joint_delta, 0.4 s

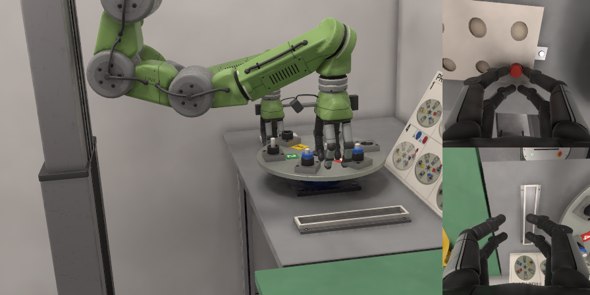R joints 12 -19 80 53 116 153 13, 474 -283 183, 0 0 -100, -1 100 0, 34, tips 19 -25 146, 18 25 146, -18 24 147, -18 -25 147. L joints 15 -19 56 60 139 119 -143, 452 298 28, 0 0 -100, 6 -100 0, 20, tips 18 17 147, 18 -19 146, -18 -7 147, -18 10 146. Torso joints 814. Base. Camera 111 -1532 645, 9 94 -31, 99 -12 -6

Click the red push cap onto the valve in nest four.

R500501500499500500500500t500500500i500501500m500501500r500500500 L500502498497499499501498t500498499i500502499m500505498r500496499 B500500500
